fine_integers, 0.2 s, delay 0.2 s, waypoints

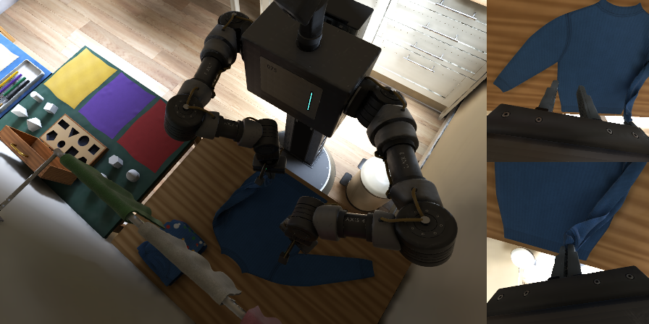R 316 67 909, 2 10 -99, 46 -88 -8, 3. L 466 266 963, 0 0 -100, -18 -98 0, 35. Base. Camera 618 267 1949, -25 -28 -93, -60 79 -8
31592,6659,90924,-29593,-7229,-739,283,46558,26601,96317,-31281,2890,2,3547,0,0,0

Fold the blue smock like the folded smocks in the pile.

31009,11837,86609,-28417,-10435,-791,119,46497,26593,96316,-31262,2903,-17,3507,7,0,-6
